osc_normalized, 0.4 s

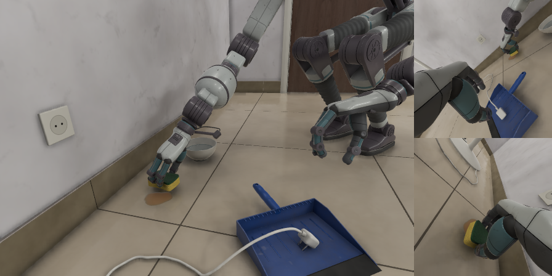R 901 -44 56, 29 -25 -92, 83 55 11, 45, tips 21 23 154, 30 88 155, 6 87 155. L 576 335 215, 41 11 -91, -85 40 -33, 54, tips 21 -21 153, 30 -95 154, 5 -95 155. Camera 1078 702 486, -39 -85 -37, -90 44 -6

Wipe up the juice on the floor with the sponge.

[0.001, 0.000, -0.024, 0.000, 0.000, 0.000, 0.50, 0.000, 0.000, 0.000, 0.000, 0.000, 0.000, 0.000, 0.000, 0.000, 0.000, -0.001, 0.000, 0.000, 0.000, 0.000, 0.08, 0.000, 0.000, 0.000, 0.000, 0.000, 0.000, 0.000, 0.000, 0.000]
